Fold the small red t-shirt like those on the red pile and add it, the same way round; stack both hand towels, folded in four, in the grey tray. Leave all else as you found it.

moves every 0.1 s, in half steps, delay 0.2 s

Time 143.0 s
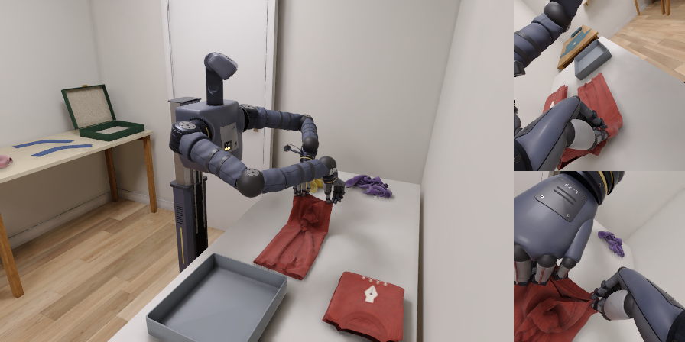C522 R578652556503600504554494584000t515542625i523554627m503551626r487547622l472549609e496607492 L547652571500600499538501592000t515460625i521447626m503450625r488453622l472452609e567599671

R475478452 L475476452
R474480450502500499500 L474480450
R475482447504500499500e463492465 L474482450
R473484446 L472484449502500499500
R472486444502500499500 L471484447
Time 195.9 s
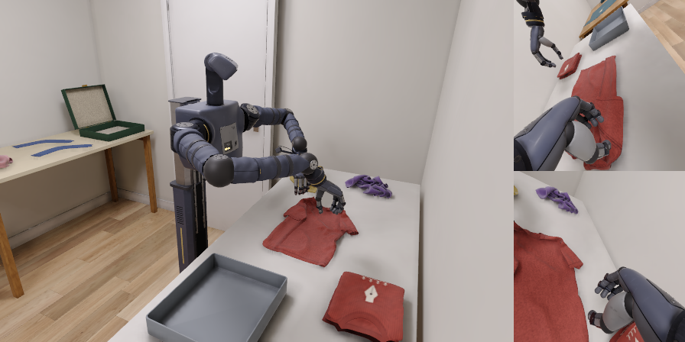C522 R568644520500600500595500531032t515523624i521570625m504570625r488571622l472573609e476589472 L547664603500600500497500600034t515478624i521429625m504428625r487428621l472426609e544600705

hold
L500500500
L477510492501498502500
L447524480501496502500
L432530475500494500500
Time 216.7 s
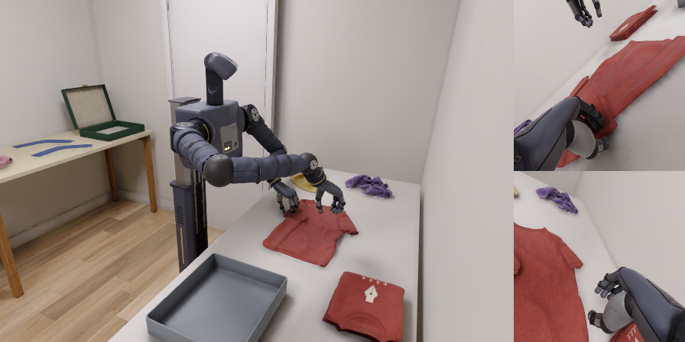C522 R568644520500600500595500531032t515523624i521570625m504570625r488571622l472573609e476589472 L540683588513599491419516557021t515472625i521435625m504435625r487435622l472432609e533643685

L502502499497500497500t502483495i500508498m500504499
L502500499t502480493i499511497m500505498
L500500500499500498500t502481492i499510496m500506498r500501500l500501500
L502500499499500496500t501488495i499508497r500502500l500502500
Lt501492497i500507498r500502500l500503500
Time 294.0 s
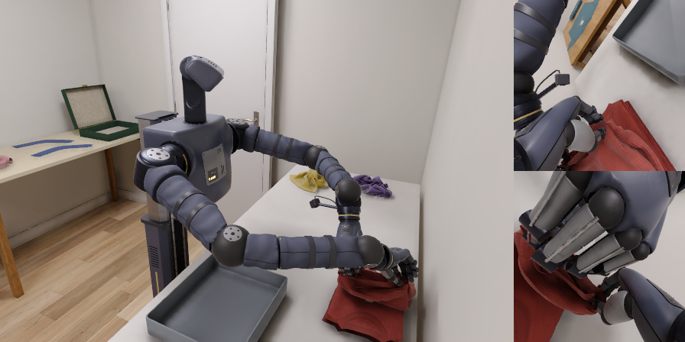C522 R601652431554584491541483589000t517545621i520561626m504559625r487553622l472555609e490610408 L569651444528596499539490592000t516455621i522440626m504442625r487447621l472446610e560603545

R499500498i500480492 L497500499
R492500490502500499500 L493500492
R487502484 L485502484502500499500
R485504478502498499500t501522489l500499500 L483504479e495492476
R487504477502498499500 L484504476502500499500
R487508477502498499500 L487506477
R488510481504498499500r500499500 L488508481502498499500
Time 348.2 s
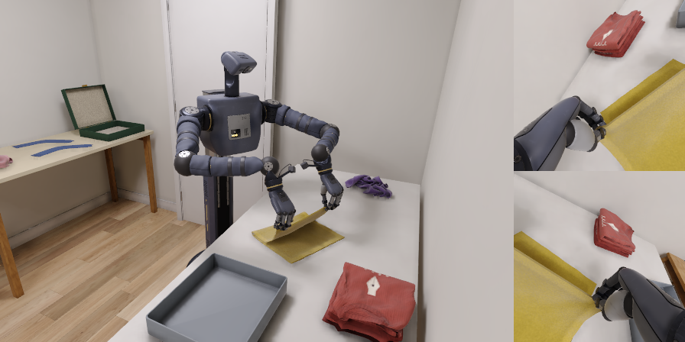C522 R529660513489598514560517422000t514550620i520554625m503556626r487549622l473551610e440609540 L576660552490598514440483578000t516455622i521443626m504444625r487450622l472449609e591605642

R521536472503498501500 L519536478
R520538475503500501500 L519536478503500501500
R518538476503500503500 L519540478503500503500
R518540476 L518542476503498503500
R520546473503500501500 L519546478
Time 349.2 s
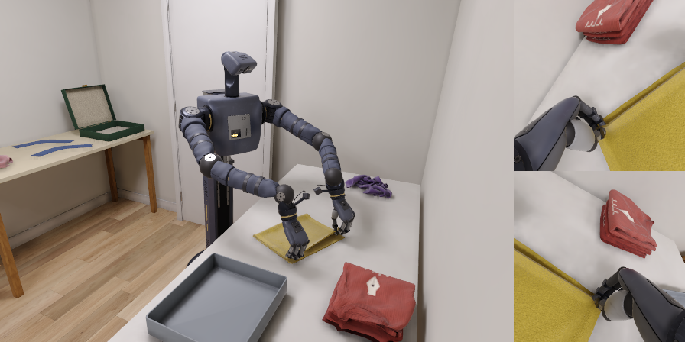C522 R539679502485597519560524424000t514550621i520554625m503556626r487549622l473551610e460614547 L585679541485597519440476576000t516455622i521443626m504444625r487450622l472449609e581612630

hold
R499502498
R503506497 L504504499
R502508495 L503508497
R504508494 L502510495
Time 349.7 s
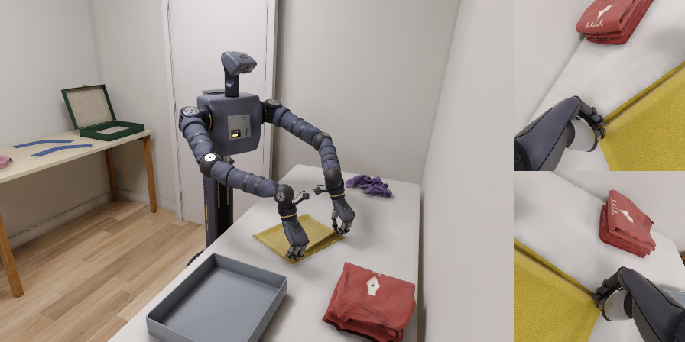C522 R539679502485597519560524424000t514550621i520554625m503556626r487549622l473551610e460614548 L585679541486597519440476576000t516455622i521443626m504444625r487450622l472449609e581612630

R504508494 L504508494
R504506494t503510495i500490495m501494496r500504500l499503500 L505504496t502486493i499513494m500505497r500497500l500496501
R502502495t502494501i501501499m501501498r500507500l500507500 L505502496t500502500i499502498m500498499r500490500l499491501
R505500496t501482504i501508500m501506499r500511500l499513500 L504500494t499514502i500495499m500494500r501491500l501491500
R504500494t501480504i500509500m501507500r501507499l500510500 L504500494t499516503i499494500m501493501r500489500l500491500
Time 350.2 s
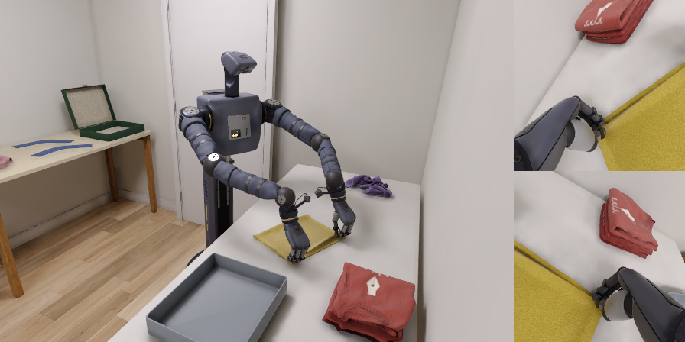C522 R540681500485597519560524424000t514549620i521555625m503557626r487552621l472554610e463614549 L586681540486597519440476576000t516455622i522442626m503443625r487447622l472445610e579613629

R505500496r500508500 L504500494t500515502i500494500
R505500496t500494501r500506500l501504500 L502500495t500507501m500497500r500495500l500494500
R507498495t500492500i500507500m500507500r500510501l501508500 L504498494498500501500t500508500i500493500m500493500r500492500l501492500
R506498493497500497500r500508500l500508500 L506496493497500499500t500505500l501492500
R505498492r500506500 L505498492497500497500m500495500
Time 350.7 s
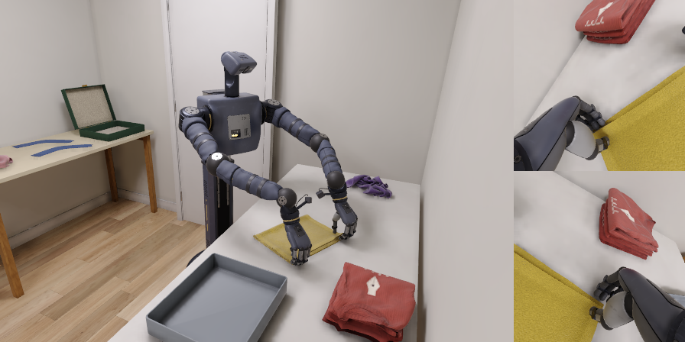C522 R541681499485597519560524424022t515529624i521565625m504565626r488565621l473567610e467613551 L588681538485597519440476576023t515473624i521435625m504435625r488434622l472433610e578613627

R505498492497500497500i500502500m500502500l500503500 L505496490496500495500t500502500i500498500r500498500l500497499
R507492491494500496500t500497500i500503500m500503500r500503500l500503500 L507494491494500496500t500503500i500497500m500497500r500497500l500497499
R507488491492500495500m500502500 L508490493492500497500m500498500
R507488491493500494500 L508488493492500495500l500498500
R507488491493500494500 L505488492493500494500
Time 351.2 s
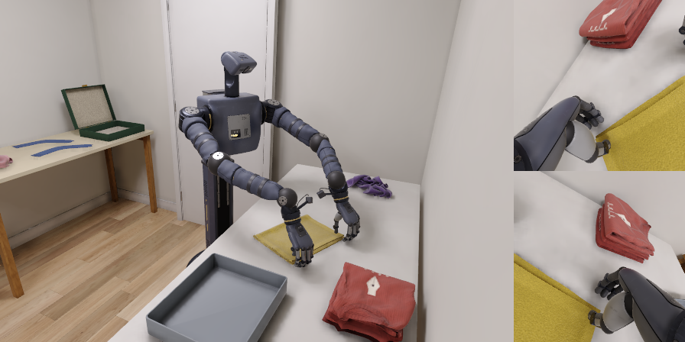C522 R543679496489598514561518423035t515522624i521572625m504572625r488572621l472574610e466613550 L590680536489598514439482577035t515478624i521428625m504428626r487427622l473426609e578612627

L504492494
hold
hold
hold
R497474503497494497500 L499474503497504497500
R494450507493490494500 L497450503492508495500e530476523
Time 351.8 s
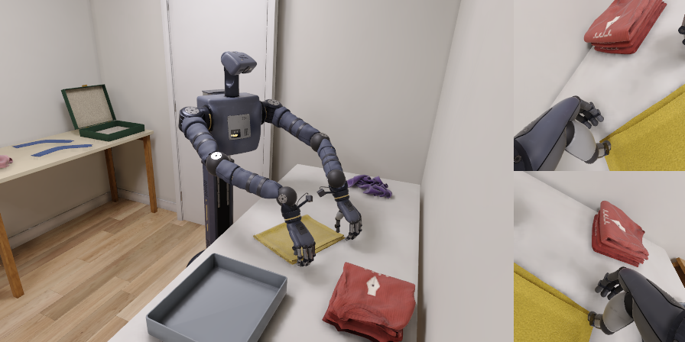C522 R544678495491599511561514422036t515521624i521572625m504572625r488573621l472575610e466613550 L591678534491599511439486578036t515479624i521427626m504428626r487427622l473425609e578612627

R492444507493488494500 L494442507492512495500
R495452508493488494500 L491452510494514496500
R501462508496480495500e473488485 L492464514495522498500
R505468507499472496500e482484488 L493474516496532500500
R506472510499468498500 L490478523498538501500
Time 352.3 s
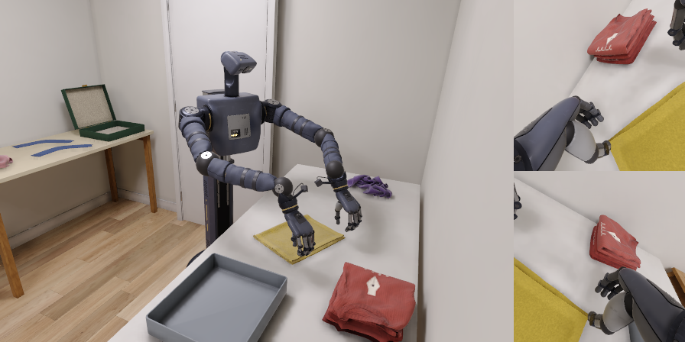C522 R543667496495600505569507428036t515521624i521572625m504572625r488573621l472575610e455610544 L589666535496600506447493584036t515479624i521427626m504428626r487427622l473425609e586607634

R508474516499468498500 L486476529498538501500
R510474520499468498500 L483478539498538501500
R511474522499468498500 L481480546498538501500
R512478525499468498500 L480482553498538501500
R515480528500468496500 L478484558498538501500e528488556
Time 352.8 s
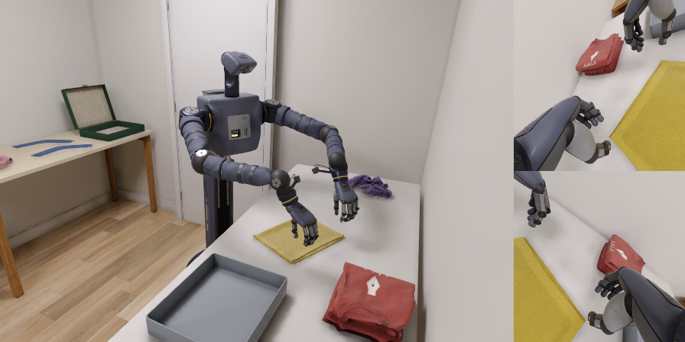C522 R545659500496600503587505451036t515521624i521572625m504572625r488573621l472575610e453608543 L586660543498600505478495598036t515479624i521427626m504428626r487427622l473425609e593605646

R519480531500468496500 L476486565498538501500
R519482533499468498500 L474484570496538501500
R521484537499468498500 L470488578498538501500
R524486540499468498500 L469490585498538501500
R526488544499468498500 L466492590499538503500
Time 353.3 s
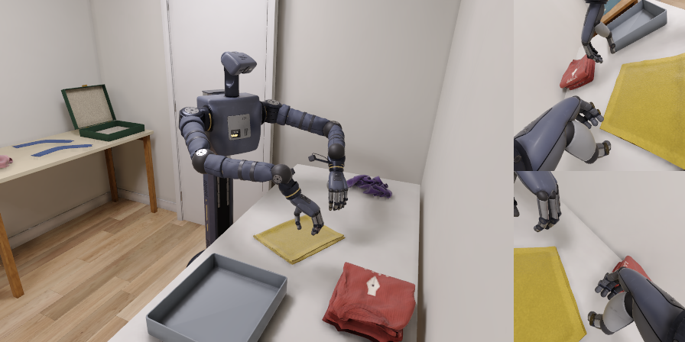C522 R550654508498600501598502479036t515521624i521572625m504572625r488573621l472575610e455608543 L579656560500600502514498599036t515479624i521427626m504428626r487427622l473425609e600604663

R526490546499468498500 L465494593499538503500
R527494547499470498500 L464496600498538501500e508488581
R528498545499472498500 L465498597500534500500e504484578
R518498530501482497500 L477498563501522502500
L492500523
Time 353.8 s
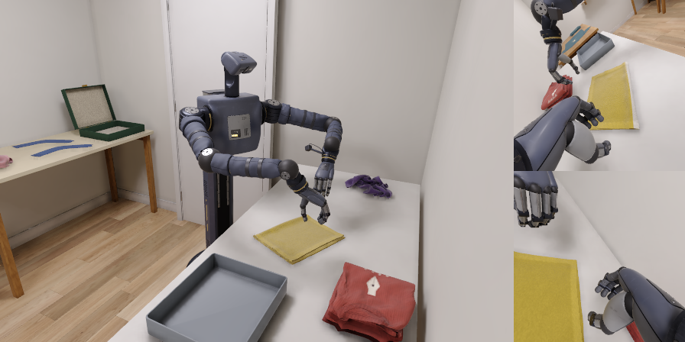C522 R557652520499600500600501509036t515521624i521572625m504572625r488573621l472575610e462608546 L570654585501600499547500588036t515479624i521427626m504428626r487427622l473425609e603601684

hold
R499502496500500500500
hold
hold
R501498502
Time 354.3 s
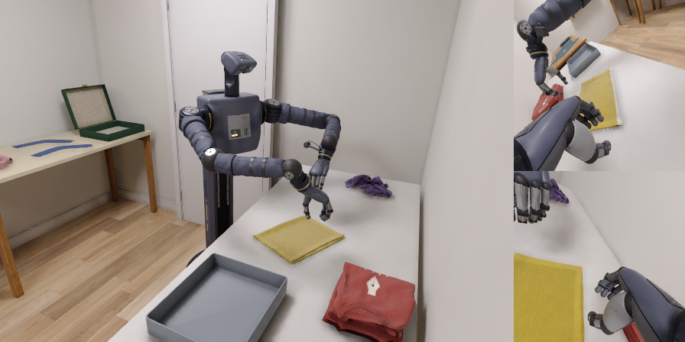C522 R558652522500600500599500514036t515521624i521572625m504572625r488573621l472575610e462608547 L568654590500600500553500585036t515479624i521427625m504428626r487427622l473425609e602601686

hold
hold
B501500500
B510500500
B524500500
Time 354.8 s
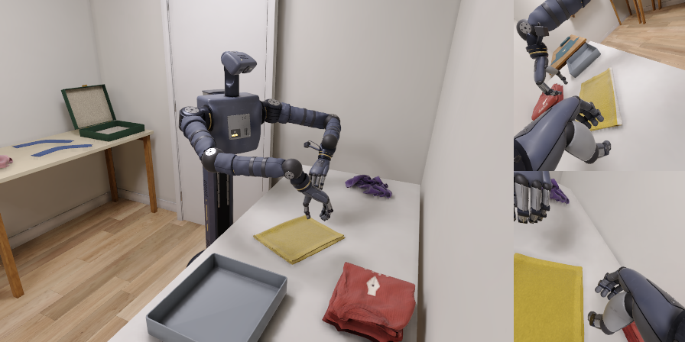C522 R559652522500600500599500514036t515521624i521572625m504572625r488573621l472575610e462608546 L568654590500600500553500585036t515479624i521427626m504428626r487427622l473425609e603601686

B538500500
B545500500
B542500500
B530500500
B514500500
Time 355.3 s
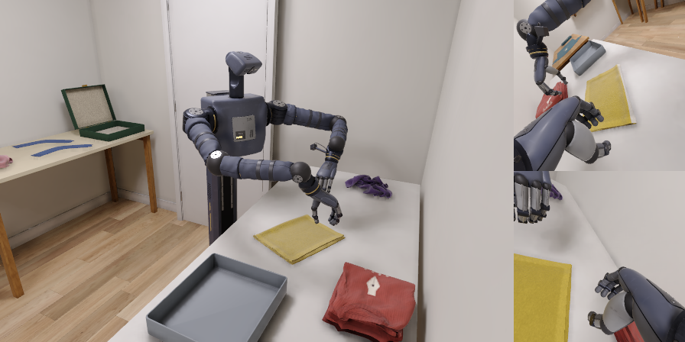C522 R568652508500600500599500514036t515521624i521572625m504572625r488573621l472575610e473608531 L578655576500600500553500585036t515479624i521427626m504428626r487427622l473425609e613601671

hold
hold
R492492512
hold
hold
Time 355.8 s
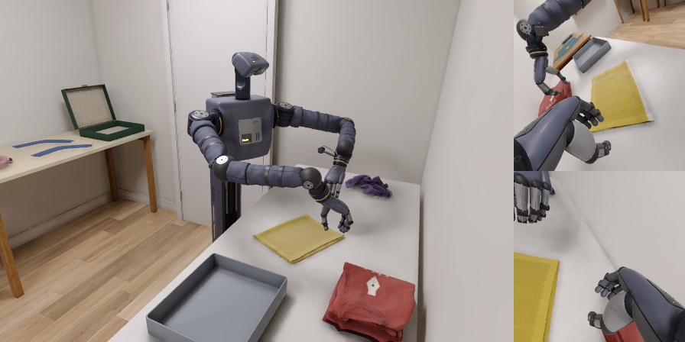C522 R570651505500600500599500514036t515521624i521572625m504572625r488573621l472575610e474608528 L580654573500600500553500585036t515479624i521427626m504428626r487427622l473425609e615601668

hold
hold
hold
hold
R519514542499490503500t500499500i500501500m500501500r500501500l500501500 L480510504498506501500t500501500i500499500m500499500r500499500l500499500
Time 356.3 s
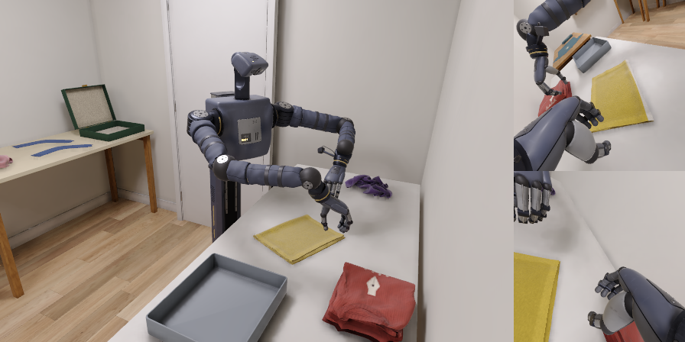C522 R571652504500600500599500514036t515521624i521572625m504572625r488573621l472575610e475608528 L581654572500600500553500585036t515479624i521427626m504428626r487427622l473425609e615601668

R536526582500480504500 L461520509497512503500
R542530602498476505500 L454524514497516503500
R538528597498478505500 L456522515495516504500
R532528588498476505500 L459526511495516504500
R530530576498476505500 L462526508497516503500
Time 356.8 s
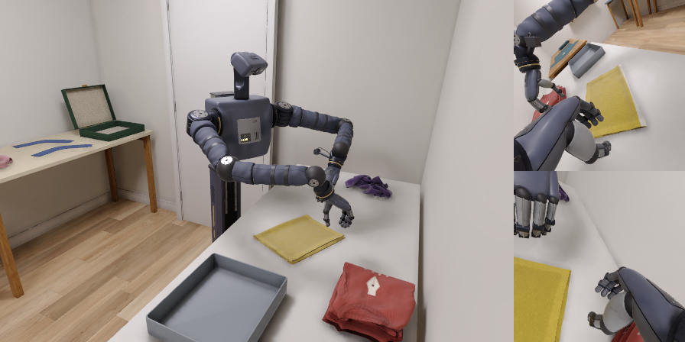C522 R578657521497600498596503527038t515521624i521573625m504573626r488574621l472575610e481611533 L573658574498600498560503580038t514480624i521427626m504427626r487426622l473424609e614604668

R526532567500476504500 L467528509497516503500
R523532560500478504500e537504529 L471528507495516504500
R520532550497478503500e534496526 L477530507495516504500
R515532539497476503500e535490525 L482530505497514503500
R510534526498476505500e534488527 L488532502497514503500
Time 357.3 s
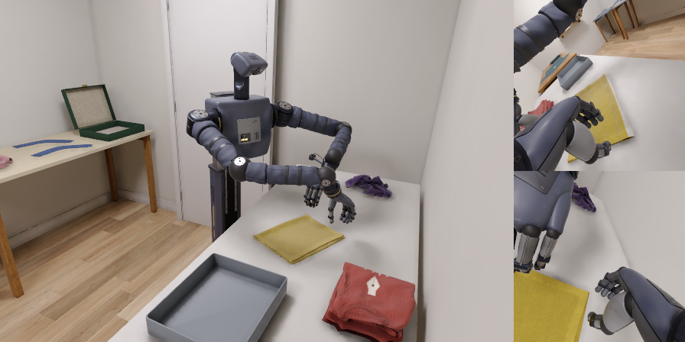C522 R585665539493600496588508547038t515521624i521573625m504573626r488574621l472575610e491613541 L564666576494600495571508570038t514480624i521427626m504427626r487426622l473424609e613608667

R507536517500478504500e535490529 L493534503497514503500
R503536507e523496521 L496536501498510501500
R501538502500496500500e513502516 L498538501
R499538498e510510515 L498538501
R500534500 L500534500
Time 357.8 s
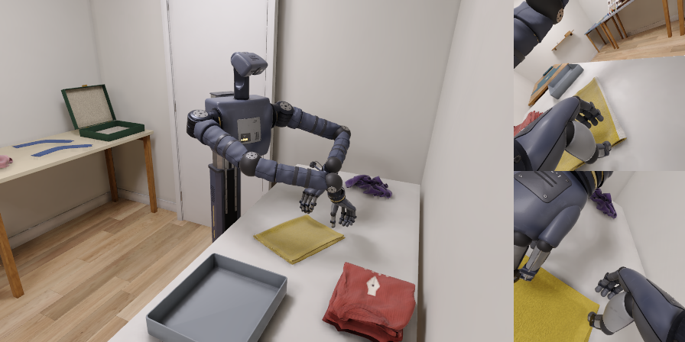C522 R587675545491599493578511561038t515521624i521573625m504573626r488574621l472575610e499611547 L561675577491599493578511561038t514480624i521427626m504427626r487426622l473424609e612613665

R500528500 L500528500
R500522500 L502520499
R500514500 L500514500
R500510500 L498510501
hold
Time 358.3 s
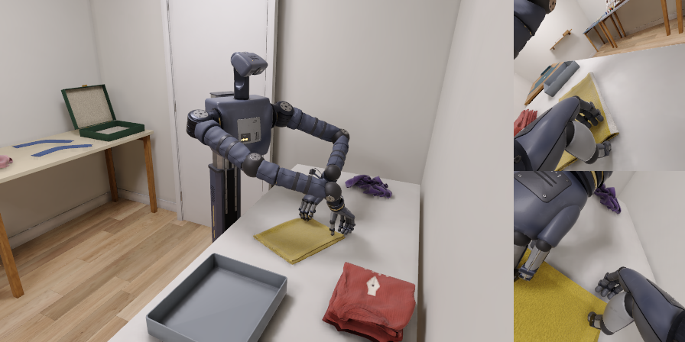C522 R587682545491599493578511561038t515521624i521573625m504573626r488574621l472575610e501614551 L561682577491599493578511561038t514480624i521426626m504427626r487426622l473424609e611616664

hold
Lt501500500
Rt501500500 Lm500499500
Rt501504500i500497500m500496500r500496500l500497500 Lt501496500i500504500m500503500r500504500l500504500
Ri500499500m500498500r500494500l500495500 L501504502499500503500t501493499i500504499m500502499r500507500l500506500
R497502499t501514497i500494499m500496499l500495500 Lt502482496i500509498m500505499l500506500
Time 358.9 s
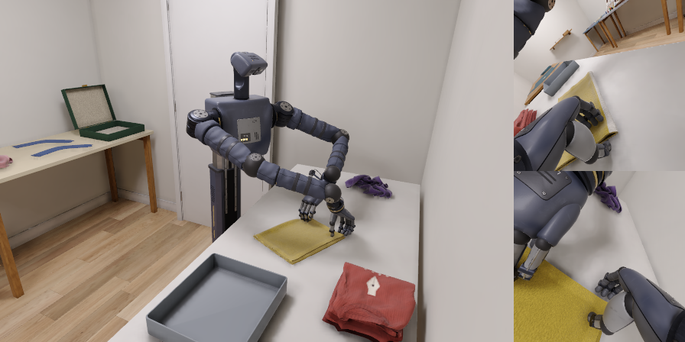C522 R587683545491599493578511561037t515521624i521573625m504572625r488573621l472575610e501614551 L561683577492599493578511561037t515479624i521427625m504427625r487427622l473425609e611616664

Rt502525493i499488497m500494498r500496500l500496500 L503504501497500503500t502474492i500514496m500507498r500504500l500504500
R500502500501500497500t500502501i500497501m500495500r500497500l500497500 L502504499497500503500t502477492i500514497m500507498r500503500l500503500
Rt499496502i500499501 L501502502499500503500t502483493i500512497m500507498r500504500l500504500
R499502498498500501500t499494502i500502501m500500501r500497500l500496500 L501502502499500503500t501489496i499510498m500506499r500504500l500504500
R499502498497500503500t501510497i500494498m500497499r500496500l500495500 L500502500497500503500t501491497i499509498m500505500r500504500l500504500
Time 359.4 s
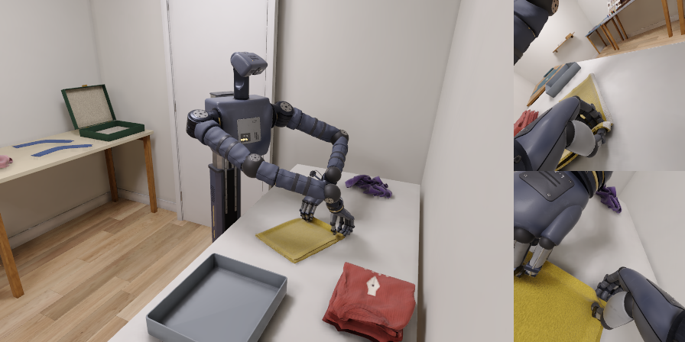C522 R587683545492600494578510562019t516532623i521567625m504566625r488566621l472568610e500614551 L561683577489599491578515561004t516456618i521439623m504436623r487435622l472433609e610617666

R499502498t502520493i500489497m500494498 L500502500497500503500t501489496i499510497m500506499r500504500l500504500
R499502498499500503500t502525490i500486496m500492497 L501502502498500505500t502487495i500512497m500506499r500504500l500504500
R499502498497500503500t502519492i499489497m500493498r500498500 L500504500498500505500t502486494i500512496m500507498l500503500
R502500499497500503500t501516493i499489497m500494498r500498500l500498500 L500504500496500506500t502487494i500512496r500503499l500502500
R503500501498500505500t501516493m501493498r500497500 L501502502496500506500t502486494i499513496m501507498r500503499l500502500
